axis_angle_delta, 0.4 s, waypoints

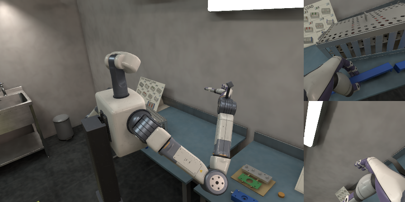R 534 -132 573, 3 100 6, 99 -3 -13, 96, tips 15 -12 123, 21 106 124, 4 106 125, -13 107 122, -28 104 102. L 222 684 40, 9 -33 -94, -96 -28 1, 17, tips 15 -30 124, 24 -62 125, 7 -63 125, -10 -41 58, -21 -41 52. Base. Camera -250 -949 1013, 40 82 -41, 88 -47 -9

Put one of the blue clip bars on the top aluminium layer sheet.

right position: 0.0 -0.1 -0.1
left position: 0.0 0.0 9.0; rotation: 0.05 0.00 1.00 14.2; gripper: 0.3; thumb: 0.2 -1.2 -0.3; index: -0.1 0.7 -0.2; middle: -0.1 0.5 -0.1; ring: -0.1 -0.2 -0.2; little: 0.0 -0.1 -0.2
base: 0.0 -0.1 0.0
